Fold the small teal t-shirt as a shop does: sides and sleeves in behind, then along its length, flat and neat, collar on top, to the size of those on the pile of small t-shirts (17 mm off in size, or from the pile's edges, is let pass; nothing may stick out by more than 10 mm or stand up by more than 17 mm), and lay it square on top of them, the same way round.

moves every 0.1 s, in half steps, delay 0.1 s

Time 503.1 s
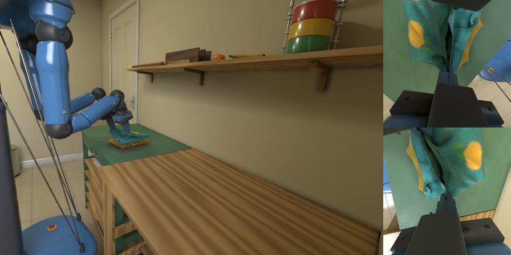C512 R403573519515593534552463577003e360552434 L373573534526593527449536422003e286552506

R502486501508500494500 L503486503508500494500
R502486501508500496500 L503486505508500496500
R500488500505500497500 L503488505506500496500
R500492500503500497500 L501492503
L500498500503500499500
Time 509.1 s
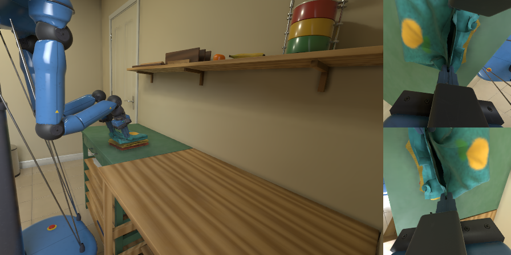C512 R402582517516592537551460576003e356552428 L373579533523595521447530421003e286552507

R501520498497500501500 L499514497494500506500
R499518497497500501500 L499510497494500504500
R499512497 L499508497495500503500
R499506497499500502510 L498506499
R499504497499500502508
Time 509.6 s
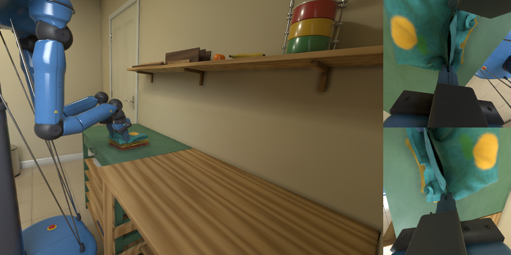C512 R402586516515592535551462577003e356552428 L372582532519597517446525419003e288552507

R499500497500500500519
R499498497
R497498497500500500520
R496498494501500498500
R494496492501500498521
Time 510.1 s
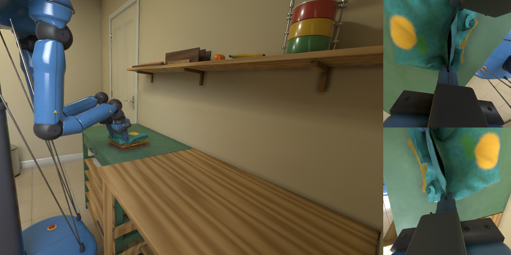C512 R402586515515592535551462577005e356552427 L372582532519597517446525419003e287552507

R491494489503500497500
R490494486506500496500
R490494484508500496500
R490492484508500496500
R490490486508500496500
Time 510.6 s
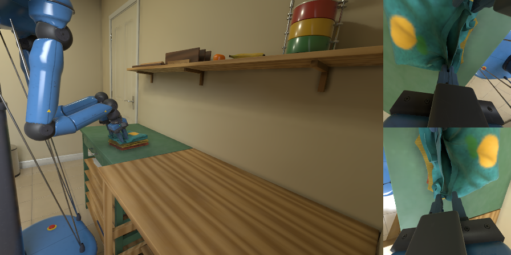C512 R399584512518590540550456575024e352550419 L372582532519597517446525419003e287552507

R489488488508500494493
R487484489508500494500
R485480489509500492486
R484476491511500493500
R486476491511500493500
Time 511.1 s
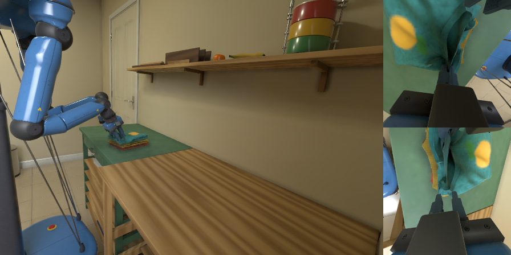C512 R395579509524585548547447571010e349547410 L372582532519597517446525419003e287552507

R491484495508500496500
R496494499503500499500
hold
hold
hold
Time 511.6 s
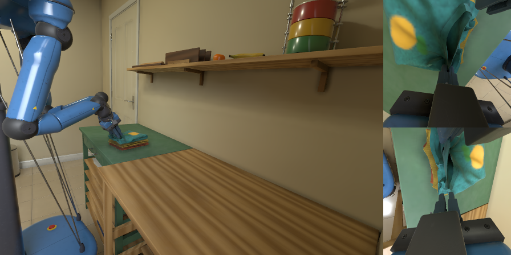C512 R394577508525583550546444569010e348546407 L372582532519597517446525419003e287552507

hold
hold
R490500511506492496500 L500500500491502495500
R482502524511484493503 L500500500484504491500
R479504527511480491503 L499500502483504488500
R479502525511480491503 L500500500483504486500
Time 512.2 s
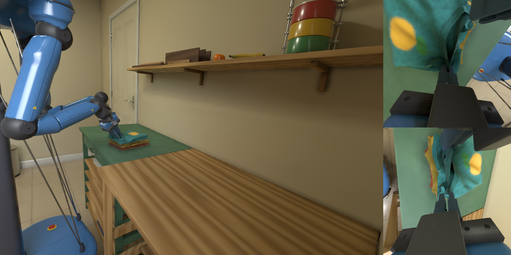C512 R391578512524578557536438570010e349546405 L372582532525596507446520418003e285552507

R480502523511482493503 L502500501483502486500
R481504521511484493495 L500500500483502488500
R483506520510486495500 L499500502483504488500
R486508518510486495500 L499500502483504488500
R486508517508488494500 L499498502483504488500
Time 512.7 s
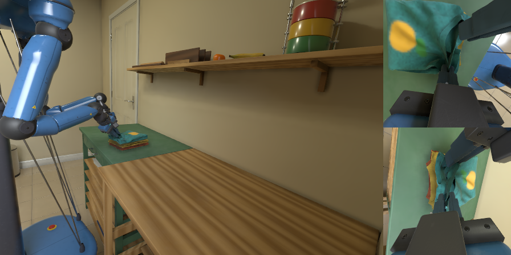C512 R386579518519571568522430568004e349545402 L373582533537592491446514417003e281552507

R487506515506490496495 L500498500485504489500
R489508513505490497500 L500500500490502492500
R492508512505492497500 L500500500
R493510508503496497500
R494510506503498499500
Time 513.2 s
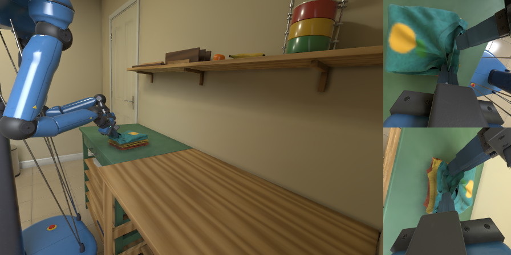C512 R383582521516567572514426566000e351545402 L373582533542589483445511417003e280552506

R496510505
R499514504
R499514504
R499514504
R499516502
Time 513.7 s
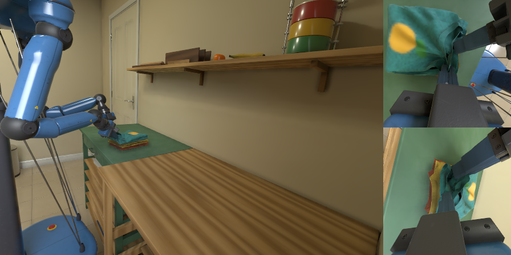C512 R383586523515567573514425565000e351545403 L373582533542589483445511417003e280552506

R499518502
R499518502
R499518502
hold
R498510499
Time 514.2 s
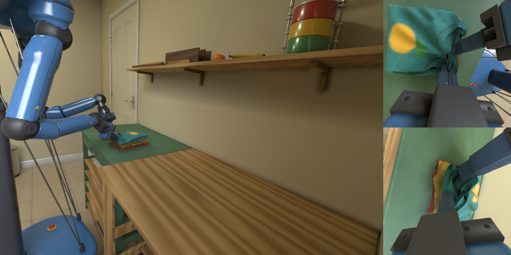C512 R383589523516566574514425564000e352545403 L373582533542589484445511417003e280552506

hold
hold
hold
hold
L501494503502500501500
R500508500 L501488504
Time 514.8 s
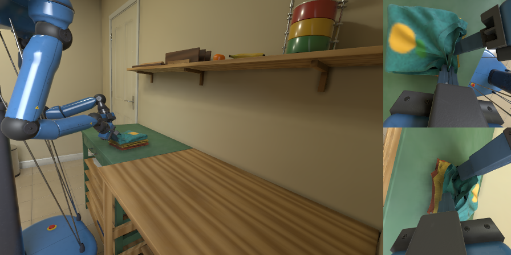C512 R383589523516566574513425564000e352545403 L372582533542589484445511417003e281552507

L501486504502500501500
L501486504503500499500
L501486504504500499500
L500488506
L502488507502498501500
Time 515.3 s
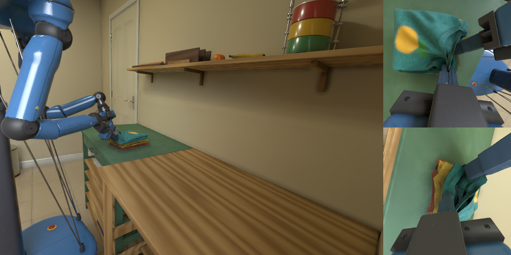C512 R383589523516566574514425564000e352545403 L373578534542590487445514418003e281552507

L503486505503498499500
L503486505504500499500
L501486504
L501486504502500501500
L500488506503500499500
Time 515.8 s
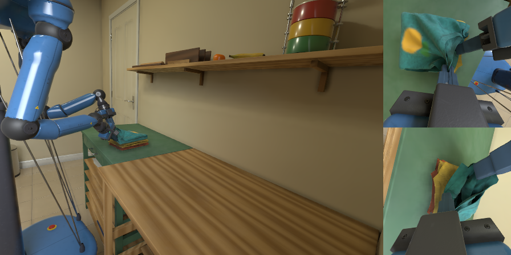C512 R383589523516566574514425565000e352545403 L373574535542590489445516418003e282552508

L501492504503500499500
hold
hold
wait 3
L501500503
hold
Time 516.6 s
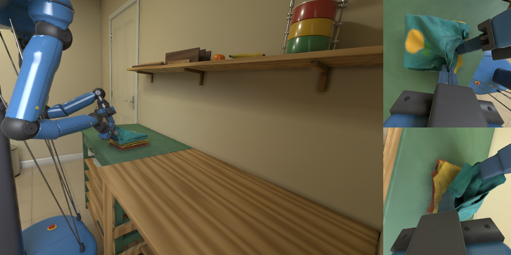C512 R383589523516566573514425565000e352545403 L373573535543590491445518418003e283552508

hold
hold
L499496502502500501500
L499492504
L498490506502500501500
L498490506504500501500
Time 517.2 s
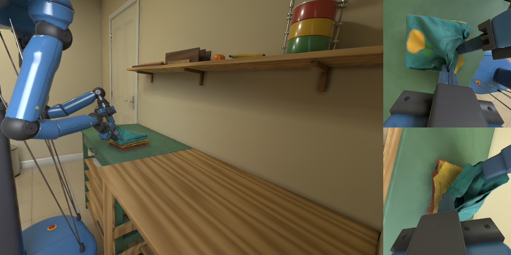C512 R383589523516566573514425565000e352545403 L373572536543590492445519418003e283552508

L498490506
L498490506504498501500
L498490506
L499490504502500501500
L499494502502500501500
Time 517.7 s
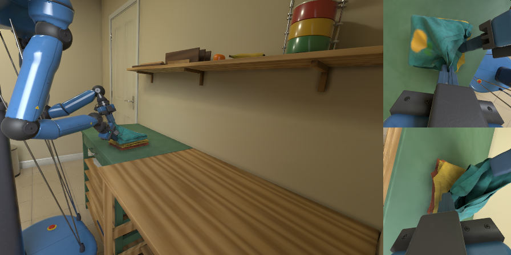C512 R383589523516566574514425564000e352545403 L372569537542591495446521419003e284552508

L499498502
hold
hold
L499496502502500501500
L499494504
L498492506504500501500
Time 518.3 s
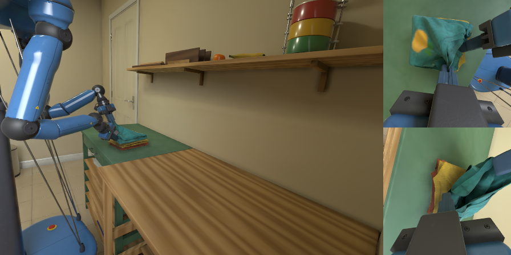C512 R383589523516566574514425564000e352545403 L372568538542591496446522419003e284552508

L498490506
L499490504502500501500
L497492503504498501500
L496492505
L498492506504500501500
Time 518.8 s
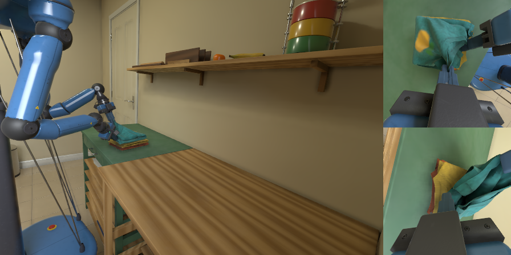C512 R383589523516566574514425564000e352545403 L371566538541591499446523419003e285552509

hold
hold
hold
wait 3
L501510496496500499500
L504520493492500499500
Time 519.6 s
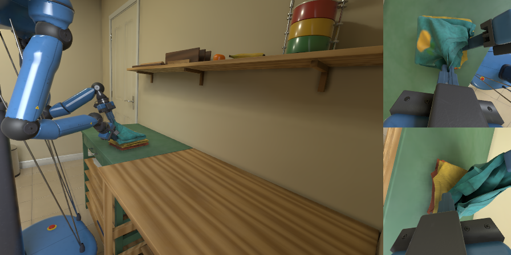C512 R383589523516566574514425564000e352545403 L371566539541591500446524419003e285552509

L504522493492502499500
L504522493492502499500
L506522494494500500500
L506522494494500500500
L504522493494500500500
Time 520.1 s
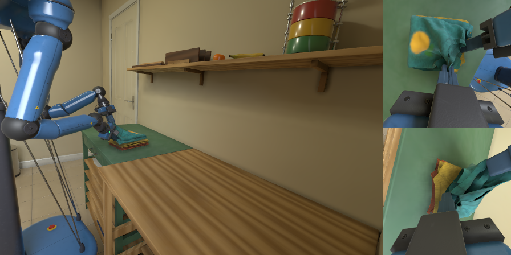C512 R383589523516566574514425565000e352545403 L373572537541591493446518418003e284552508

L504520495496500501500
L504520495495500503500
R499506497 L506518496495500503500
R498502493495498503500 L506518496495500503500
R496498488491500501500 L504518495496500501500
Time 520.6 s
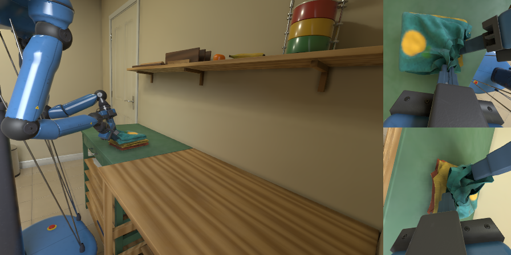C512 R382589523516566573513425565000e351545403 L374578535540591488445514417003e284552508

R494492485491500501500 L503516497496500501500
R494488485491500503500 L503514497
R497486491490502505500 L501508498497500501500
R499486496490500505500
R501488496490500505500
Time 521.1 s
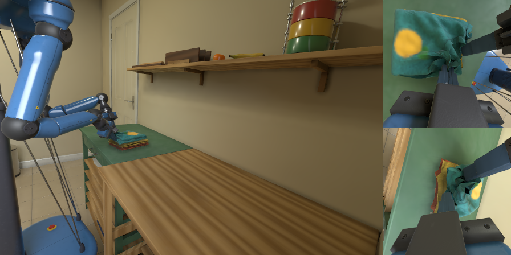C512 R381586520514573567516432571000e352546404 L374581534539591486445511417003e284552508

R499488497487502506500
R499486497485502508500
R501484498484502510500
R501484498484502510500
R501484498484502510500
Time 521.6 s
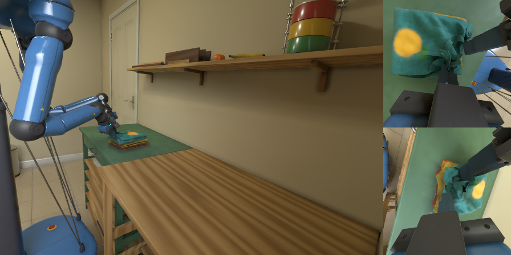C512 R381582519509582557521443579000e353548411 L374581534539591486445510417003e284552508

R500486500482504511500
R500486500482504511500
R500490500487502506500
hold
R500500500
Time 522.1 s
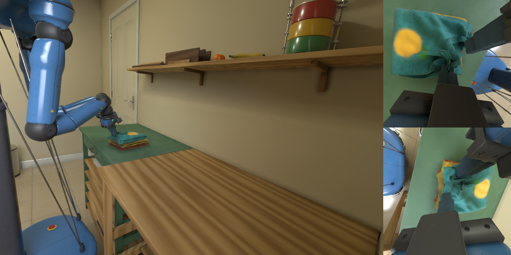C512 R381579519504589545527456586000e356551420 L374581535539591485445510417003e284552508

hold
hold
hold
hold
R501502503
hold
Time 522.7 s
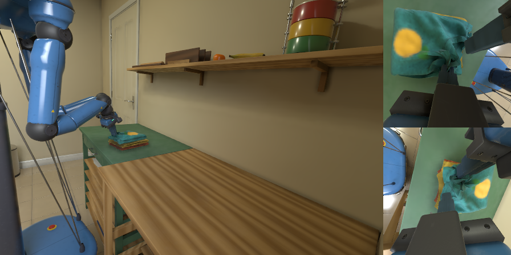C512 R382579519504589545527456586000e356551420 L374581534539591485445510417003e284552508

hold
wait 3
R497500503493506502500 L500500500496502494500
R494502506488512504500 L499500502489502488500
R492502510485514506500 L499500504488502486500
R495502509486514504500 L501500504488502486500
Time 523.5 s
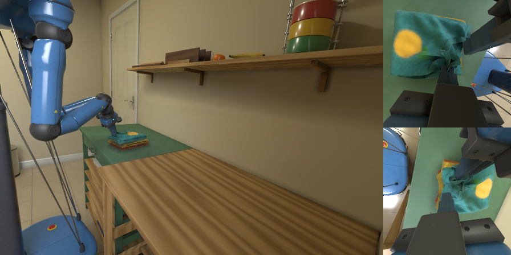C512 R381580520504592539533462586000e358552425 L374581535544588481445510417003e282552507

R495504509486512504500 L499500502487500487500
R496504507486512504500 L499500502487500487500
R496502507488510504500 L499500502488502486500
R496502505489510503500 L499500502490502486500
R496504505489510503500
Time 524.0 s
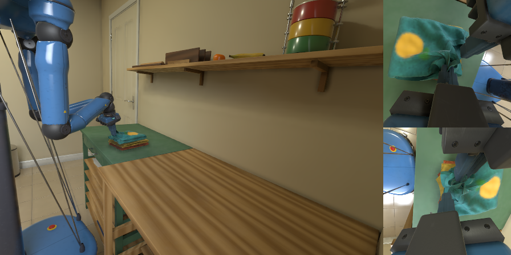C512 R380581522505596527544474586000e361552434 L374581535555578470445508417003e279552506

R498504506491508503500 L499498502
R501506504493506502500 L500498500498500499500
R501508503493504502500 L500500500
R499510502493504502500
R499512502493506502500
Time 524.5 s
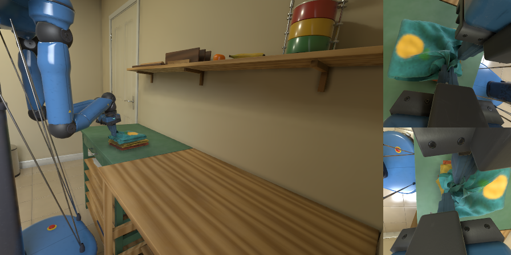C512 R379582523504598518550482585000e362552439 L374581536557576469445507417003e279552506

R501514503493506502500
R501518503495504503500
R501520503496504501500
R501520503496504501500
R501520503496502501500
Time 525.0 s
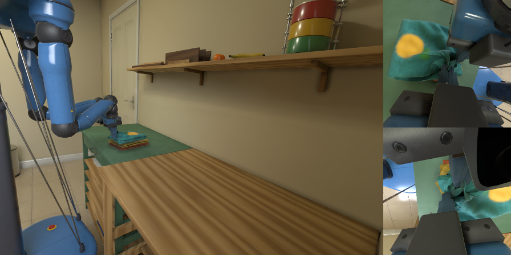C512 R379587524503599513555488583000e362552442 L374581536557576469445507417003e279552506

R501520503
R500512500
R500506500
hold
hold
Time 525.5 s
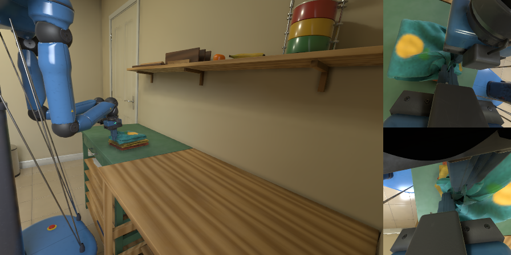C512 R380590524503599511555489583000e362552442 L374581535557576469445507417003e279552506

R500508500 L499496502
L496492505
L496490507
R500510500 L498490506
L498490506
L496492507
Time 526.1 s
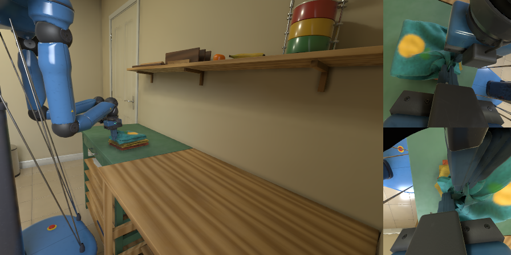C512 R380590524504599511555489583000e362552442 L373579536557576469445507417003e279552506

L496492507
L498490506
L498490508
L496490507
L496488507
